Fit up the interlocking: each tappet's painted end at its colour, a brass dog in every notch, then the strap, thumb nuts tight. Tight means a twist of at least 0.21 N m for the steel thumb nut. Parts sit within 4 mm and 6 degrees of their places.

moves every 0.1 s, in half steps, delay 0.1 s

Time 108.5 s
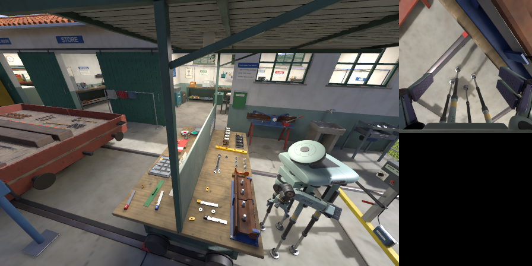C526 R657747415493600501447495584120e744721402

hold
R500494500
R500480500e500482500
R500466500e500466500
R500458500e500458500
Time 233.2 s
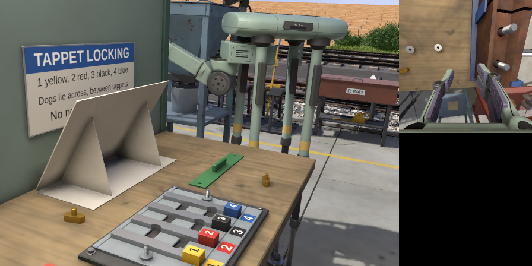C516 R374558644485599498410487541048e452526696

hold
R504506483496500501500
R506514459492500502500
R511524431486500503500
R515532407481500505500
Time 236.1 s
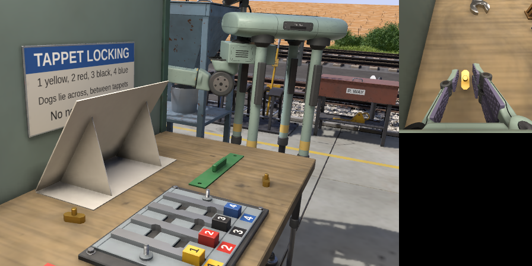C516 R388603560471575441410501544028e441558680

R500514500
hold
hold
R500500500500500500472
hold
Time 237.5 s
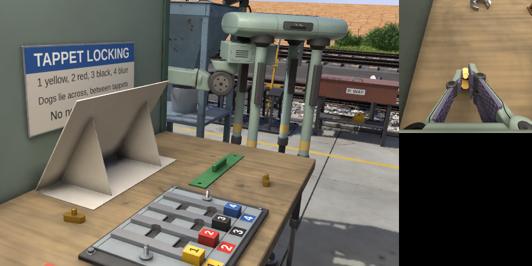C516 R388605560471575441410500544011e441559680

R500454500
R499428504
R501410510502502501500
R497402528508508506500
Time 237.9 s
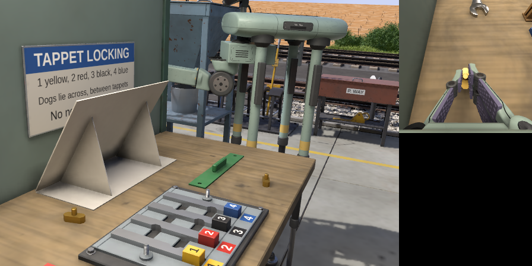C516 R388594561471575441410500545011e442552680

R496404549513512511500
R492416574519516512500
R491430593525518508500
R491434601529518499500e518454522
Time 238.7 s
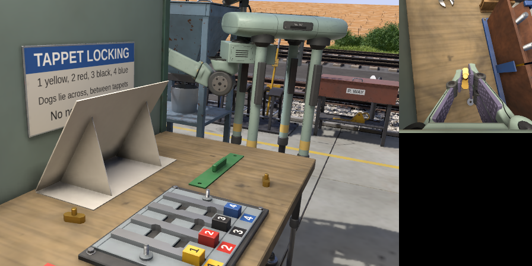C516 R385560596466591476420485559011e448531685

R496454573523508469500
R497466554519506477500
R501480535512504482500
R501492518508502490500
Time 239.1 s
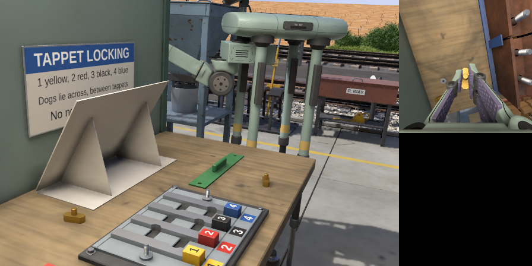C516 R385550610484598492422492562011e450526676

hold
R500500500
hold
hold
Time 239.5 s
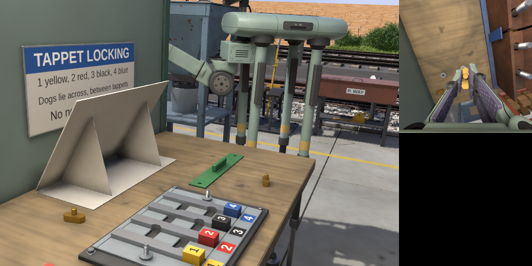C516 R385550612487599494422493562011e450526675

B495500497
B486500491
B476500484
B467500478
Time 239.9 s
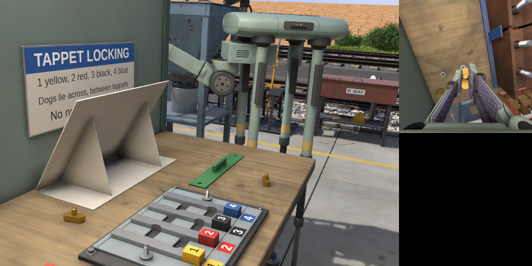C516 R387550615487599495423493563011e455526679

B458500472
B450501467
B444501463
B440501460
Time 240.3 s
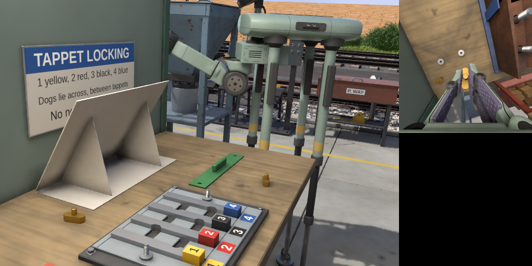C516 R401550636486599496429493570011e476526693

B435501456
B433502455
B432502454
B434502456
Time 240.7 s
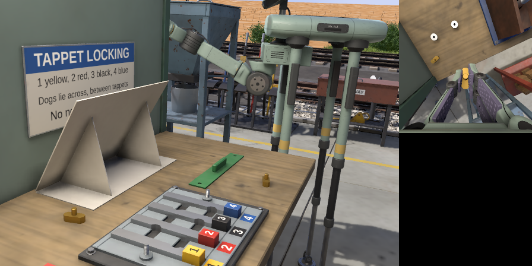C516 R425550663486599497439493579011e508526711

B434502456
B437501458
B442501461
B449501466
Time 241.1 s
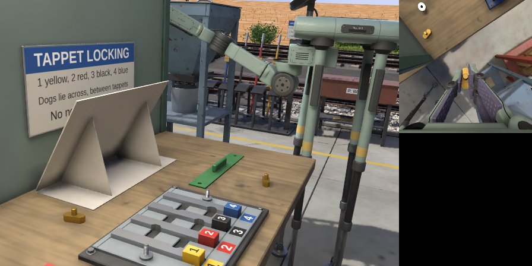C516 R452550686485599499450493586011e540526723

B456501470
B465500476
B473500482
B481500488
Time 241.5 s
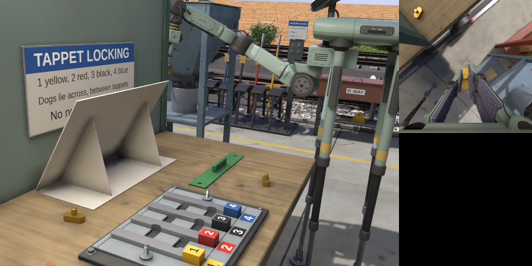C516 R471550699485599501457493590011e559526728

B491500494
B494500499
B488500503
B476500506
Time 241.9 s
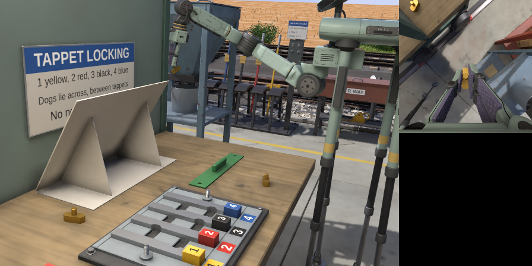C516 R475551701486599501459493591011e564526727

B463500508
B453501510
B444501512
B440501513
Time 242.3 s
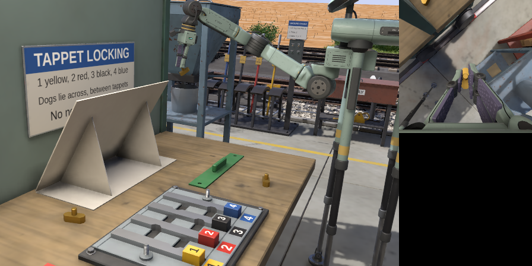C516 R491550689486599500456493590011e580526716

B437501513
B436501514
B437501514
B438501514
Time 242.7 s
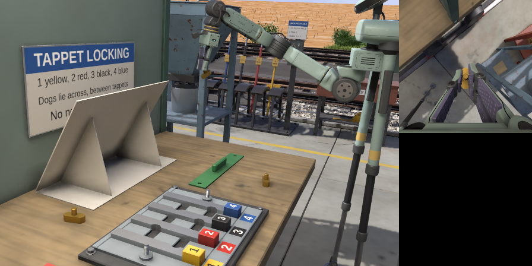C516 R516550671485599500453493588011e605526702

B445501512
B452501510
B461501508
B472500506
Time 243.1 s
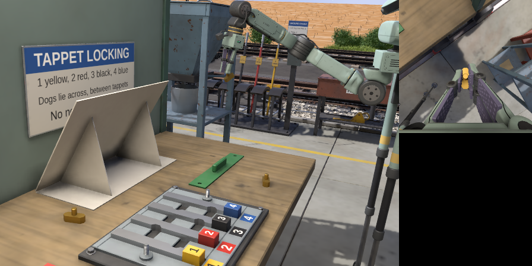C516 R539550657485599500450493586011e624526691

B484500504
B495501503
B507503509
B517508521
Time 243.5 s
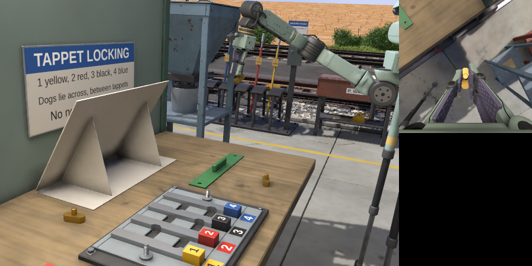C516 R544550652485599499449493585011e626526688

B525514534
B533519546
B540523554
B546527563
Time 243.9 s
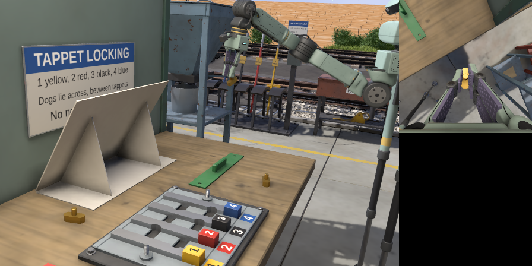C516 R532550624486599497439493579011e607526665

B549529568
B552531572
B553531574
B551530571
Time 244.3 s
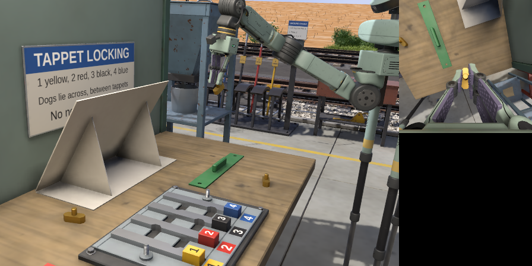C516 R518550568487599495424493564011e582526624

B548528567
B544525560
B538522552
B531518543
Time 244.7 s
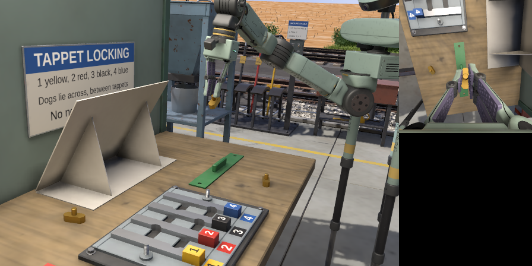C516 R515550515488599492413493548011e569526584

B522512530
B512506517
hold
hold
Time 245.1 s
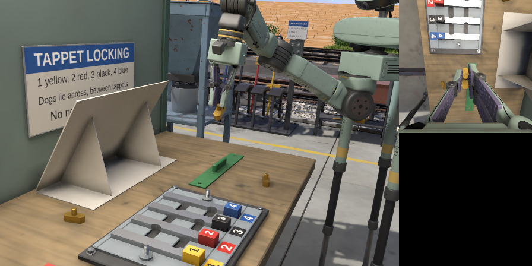C516 R518550493488599492409493541011e566526571

hold
hold
hold
hold
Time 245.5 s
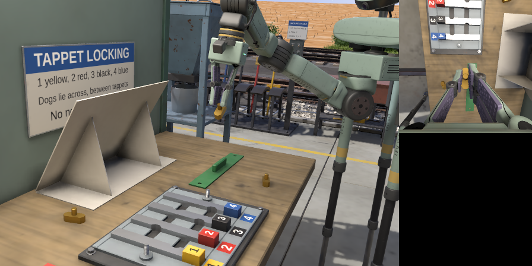C516 R518550494488599491409493541011e566526572

hold
R496508485494500501500
R491520465489500505500
R485538442479500507500
